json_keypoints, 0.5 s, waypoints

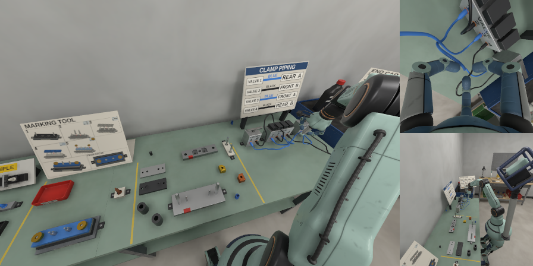R 399 -479 167, 25 -5 -97, 33 -93 14, 25, tips 0 -21 132, 17 10 132, -17 10 132. Base. Head -15 45. Camera 49 189 673, 68 -18 -71, -26 -97 0
{"arm": {"points": [369.4, -472.3, 283.3, 391.4, -457.4, 164.1, 406.5, -499.6, 170.2], "thumb": [0.0, -21.3, 132.4], "index": [17.5, 10.5, 132.4], "middle": [-17.3, 10.3, 132.2]}, "base": [0.0, 0.0, 0.000], "head": [-0.260, 0.785]}

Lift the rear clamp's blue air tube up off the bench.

{"arm": {"points": [352.0, -446.7, 342.5, 370.3, -429.5, 221.9, 389.1, -480.5, 230.1], "thumb": [0.0, -27.0, 132.4], "index": [21.7, 12.6, 132.4], "middle": [-21.6, 12.5, 132.2]}, "base": [0.1, 0.0, 0.000]}
